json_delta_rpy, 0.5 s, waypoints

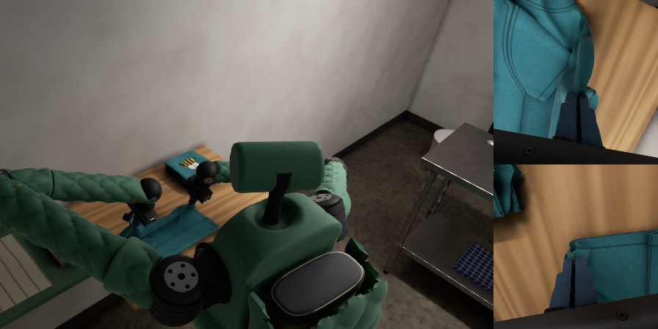R 696 -213 873, 32 6 -95, -93 -16 -32, 2. L 626 74 948, 32 6 -95, 93 16 33, 2. Camera -486 617 2153, 59 -55 -59, -60 -79 13

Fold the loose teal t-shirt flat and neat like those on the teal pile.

{"right": {"position": {"x": -0.2, "y": -0.3, "z": -0.6}, "rotation": {"roll": 0.0, "pitch": -0.4, "yaw": 0.0}, "grip": 0.00}, "left": {"position": {"x": -2.8, "y": 0.3, "z": -1.5}, "rotation": {"roll": -0.1, "pitch": -0.5, "yaw": 0.0}, "grip": 0.00}}
